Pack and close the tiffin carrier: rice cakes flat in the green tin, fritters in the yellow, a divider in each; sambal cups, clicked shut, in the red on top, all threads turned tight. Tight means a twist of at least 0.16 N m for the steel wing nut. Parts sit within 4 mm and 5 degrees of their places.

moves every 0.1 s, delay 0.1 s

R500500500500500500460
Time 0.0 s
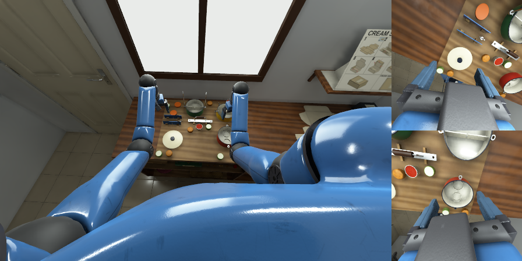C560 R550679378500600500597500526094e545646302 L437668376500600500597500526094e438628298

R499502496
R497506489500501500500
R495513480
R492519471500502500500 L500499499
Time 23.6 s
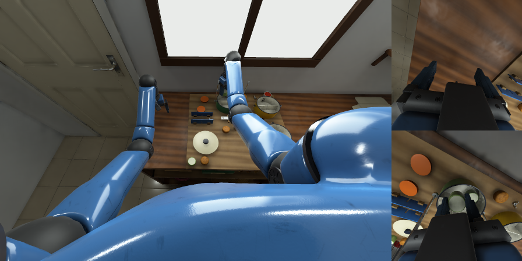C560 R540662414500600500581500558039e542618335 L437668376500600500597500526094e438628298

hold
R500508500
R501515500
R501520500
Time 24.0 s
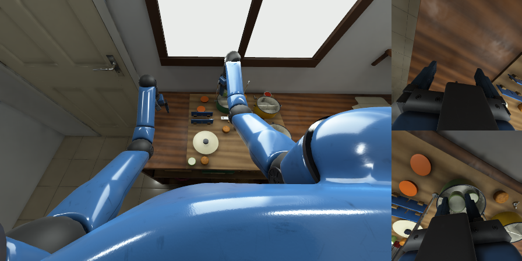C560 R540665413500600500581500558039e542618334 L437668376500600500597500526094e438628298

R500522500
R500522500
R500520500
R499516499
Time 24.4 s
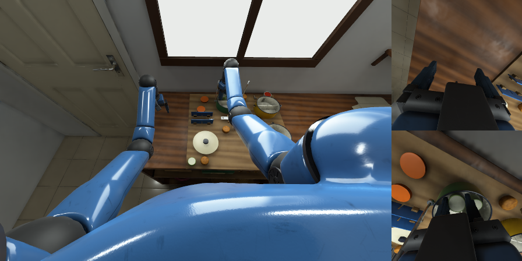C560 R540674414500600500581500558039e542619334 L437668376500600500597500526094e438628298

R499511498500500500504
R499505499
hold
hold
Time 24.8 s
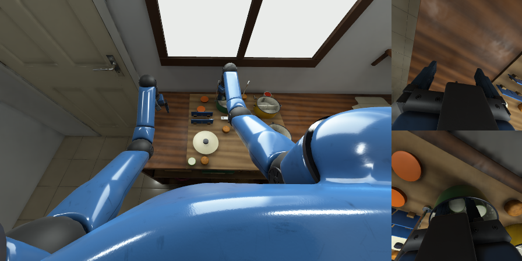C560 R540678413500600500581500558039e542620333 L437668376500600500597500526094e438628298

hold
hold
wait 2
R500498499 L500498500
R500494500e500495500 L500494500e500494500
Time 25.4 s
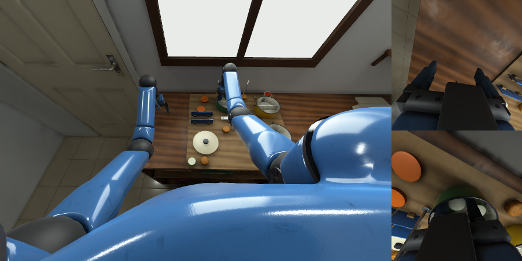C560 R540678413500600500581500558043e542620333 L437668376500600500597500526094e438628298

R500488500e500487500 L500487500e500488500
R500481500e500482500 L500481499e500482500
R500476499e500480500 L500477499e500480500
R500473499e500480500 L500474499e500479501
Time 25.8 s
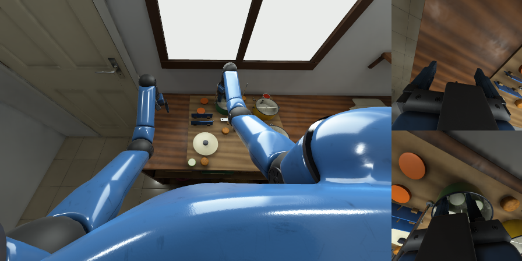C560 R540677413500600500581500558043e542620333 L437667376500600500597500526094e438628298

R500476500e500480500 L500476500e500479501
R500480500e500480500 L500480500e500480500
R500482500e500480500 L500482500e500480500
R500481500e500480500 L500481500e500480500
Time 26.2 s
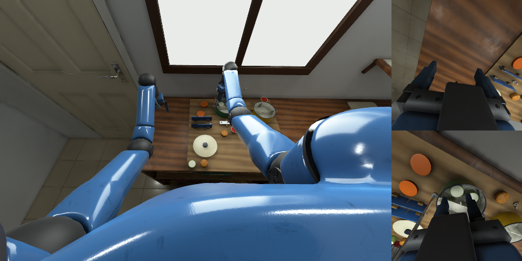C560 R540676413500600500581500558043e542620333 L437666376500600500597500526094e438628298

R500480499e500480500 L500480500e500480500
R500479499e500480500 L500479499e500480500
R500479499e500480500 L500479499e500480500
R500480500e500480500 L500480500e500480500
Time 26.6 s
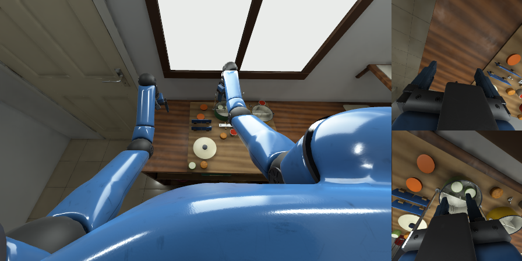C560 R540676413500600500581500558043e542620333 L437666376500600500597500526094e438628299

R500480500e500480500 L500480500e500480500
R500481500e500480500 L500481500e500480500
R500480500e500480500 L500480500e500480500
R500480499e500480500 L500480499e500480500
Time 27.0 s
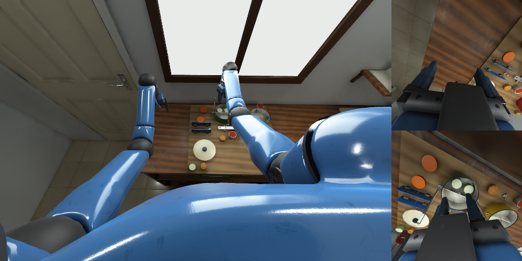C560 R540677413500600500581500558043e542620333 L437666376500600500597500526094e438628298

R500483499e500480500 L500483499e500480499
R501490500e500484500 L500490500e500485499
R501496500e500493500 L500496500e500493499
R500499500
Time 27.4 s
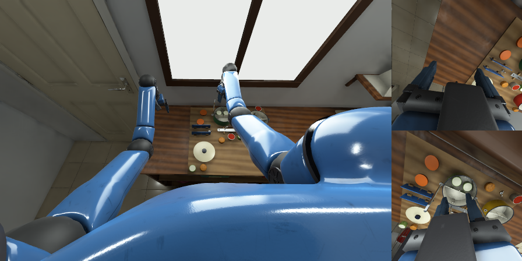C560 R540678414500600500581500558043e542620334 L437668376500600500597500526094e438628298

hold
hold
hold
R504501494500501500511
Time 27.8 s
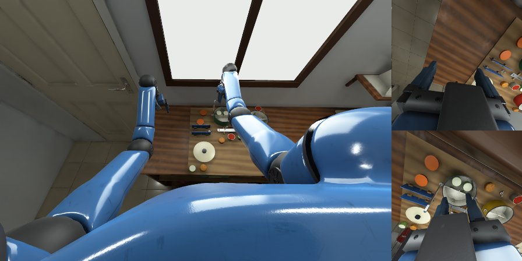C560 R540678413500600500581500558043e542620333 L437668376500600500597500526094e438628298

R508505487500503500500
R514509479500505500500
R519513472500506500500
R524517465500508500500
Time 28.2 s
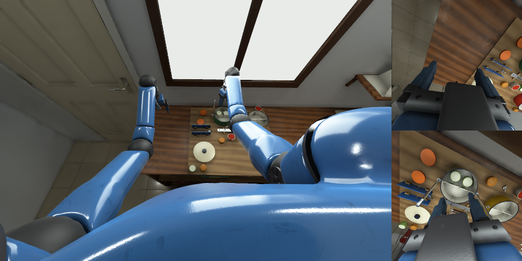C560 R546682405500600500585500552054e544629325 L437668376500600500597500526094e438628298

R528519460500510500500
R529520458500511500500
R529521457500511500500
R529521457500510500500
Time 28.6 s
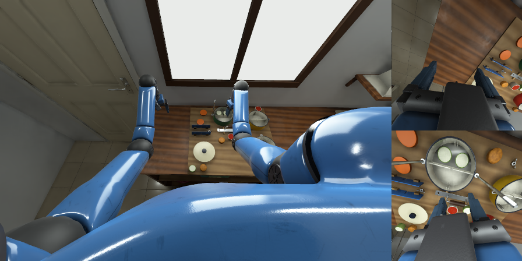C560 R558691387500600501592500538054e549642308 L437668376500600500597500526094e438628298

R529521457500510500500
R528521458499510500500
R527521460499510500500
R523521466500509499500
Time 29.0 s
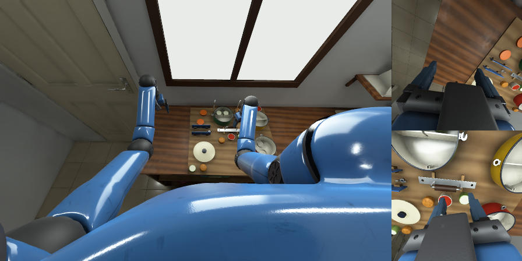C560 R571701369499600500597501523054e551650292 L437668376500600500597500526094e438628298

R518520473500507499500
R511517484
R505514493500501500500
R501508498500501500500 L500500500
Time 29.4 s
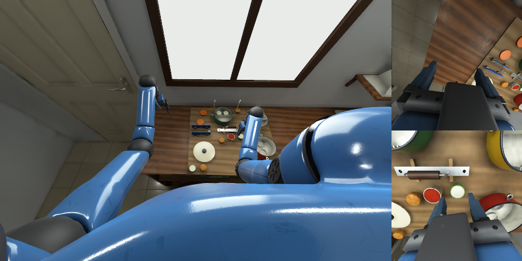C560 R576708361500600501599500517054e551652285 L437668376500600500597500526094e438628298

R500502500
hold
hold
R500507499
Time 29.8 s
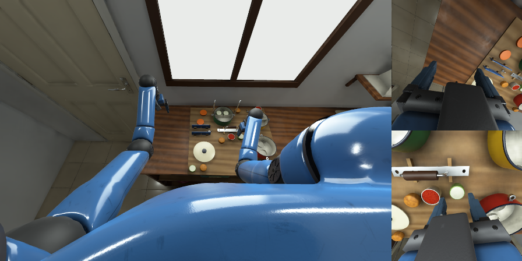C560 R577709361500600501599500516054e551652285 L437668376500600500597500526094e438628298

R501515499499500500500
R501520499
R501521501
R500520500
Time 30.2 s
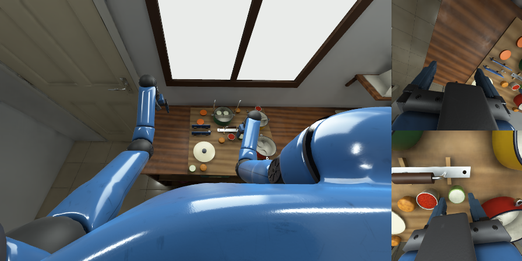C560 R577717361500600499599500516054e551652285 L437668376500600500597500526094e438628298

R500515499
R500508499
hold
hold
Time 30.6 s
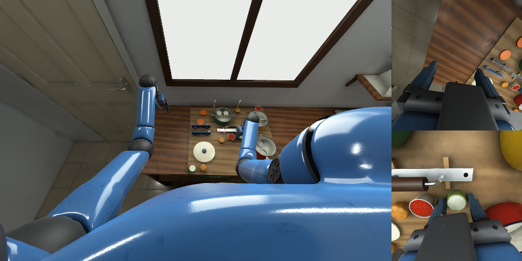C560 R577722361500600500599500516054e551652286 L437668376500600500597500526094e438628298

R500500500500500500484
hold
hold
hold
hold
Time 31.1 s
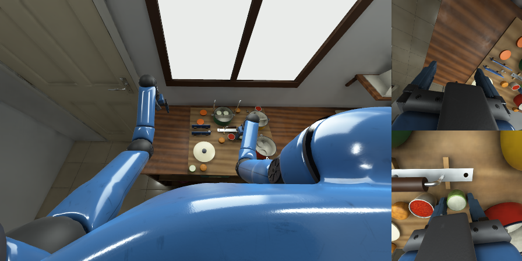C560 R577722361500600499599500516045e551652286 L437668376500600500597500526094e438628298

hold
hold
hold
hold
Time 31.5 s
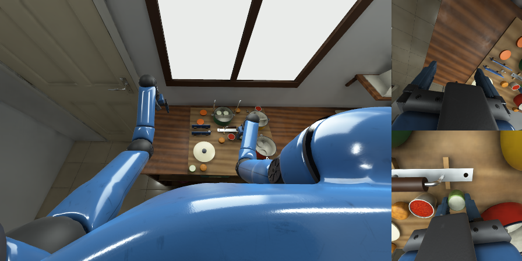C560 R577722361500600500599500516039e551652286 L437668376500600500597500526094e438628298

hold
R500492500
R500482500
R500472499
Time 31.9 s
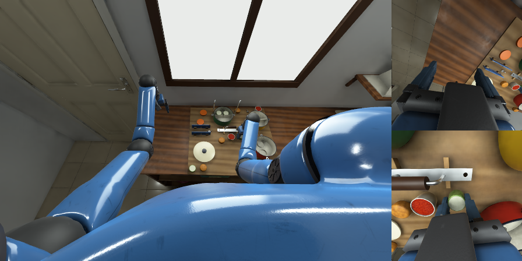C560 R577718361500600500599500516039e551652285 L437668376500600500597500526094e438628298

R499464499
R498460502500499500500
R496461507500497500500
R491470516500494500500
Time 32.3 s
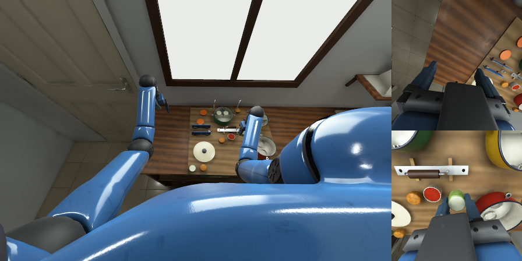C560 R576701362500600500598500518039e551652286 L437668376500600500597500526094e438628298

R485481525500491500500
R479493535500488500500
R475502543500485500500
R474507546500483500500
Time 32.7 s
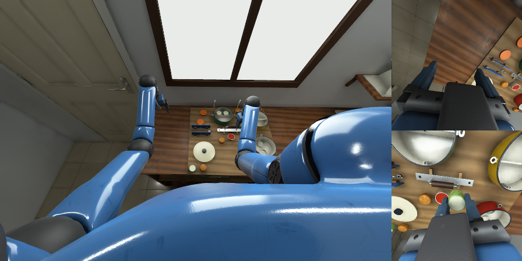C560 R567698376500600500593500536039e551647299 L437668376500600500597500526094e438628298

R474508544500483500500
R477508538501486500500
R481506531501489500500
R487504521501492500500
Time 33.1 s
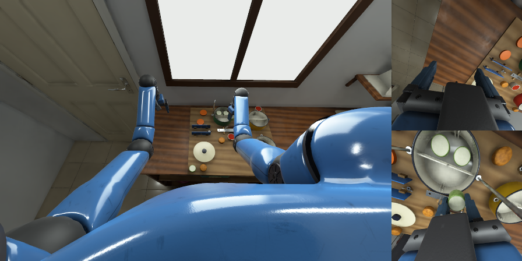C560 R557701393500600500584500555039e549639314 L437668376500600500597500526094e438628298

R492502513501495500500
R497501506
hold
R500500500500499500500
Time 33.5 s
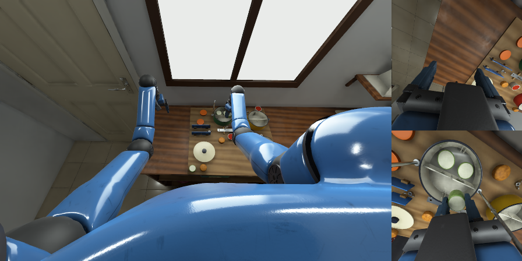C560 R555702397501600500581499559039e548636317 L437668376500600500597500526094e438628298

hold
hold
R499507499
R499515498500501501500
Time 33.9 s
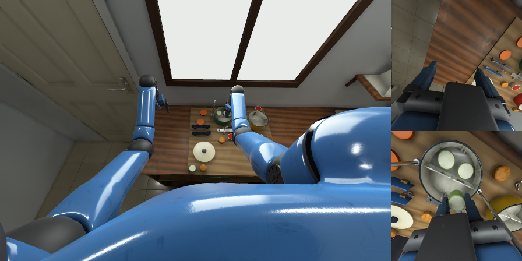C560 R555703397501600500580500559039e548636318 L437668376500600500597500526094e438628298

R499520499
R500521500
R500521500
R500520500
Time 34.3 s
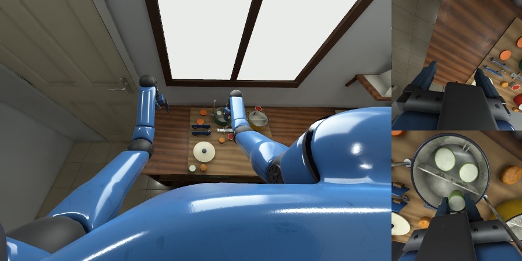C560 R555712397500600500581500559039e548635319 L437668376500600500597500526094e438628298

R500516500
R501510501500500500505
R501504500
hold
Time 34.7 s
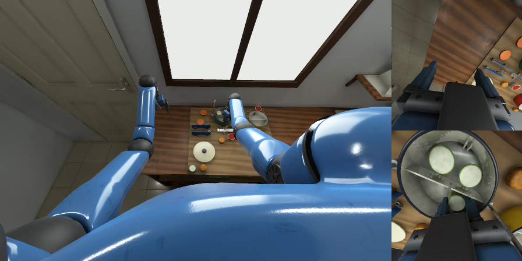C560 R555718397500600500581500559039e548632322 L437668376500600500597500526094e438628298

hold
R500500500
hold
hold
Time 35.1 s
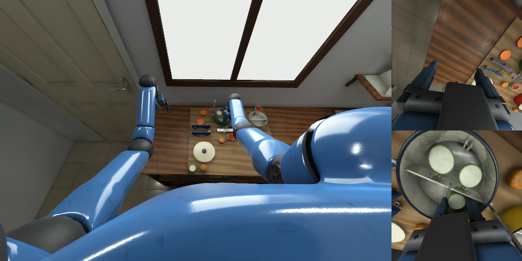C560 R555718397500600500581500559044e548632322 L437668376500600500597500526094e438628298

hold
R500492500
R500483500
R500478499
R500476499
